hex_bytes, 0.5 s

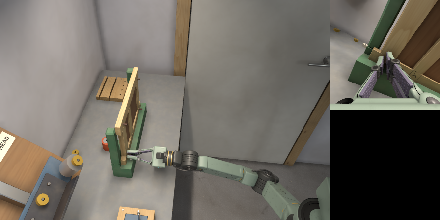R -128 969 698, -99 1 12, 10 -49 86, 6. Base. Camera 1059, 1 71 71, 100 -1 0

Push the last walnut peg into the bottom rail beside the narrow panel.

7FA7F57D880A7F37E8DC9800800800
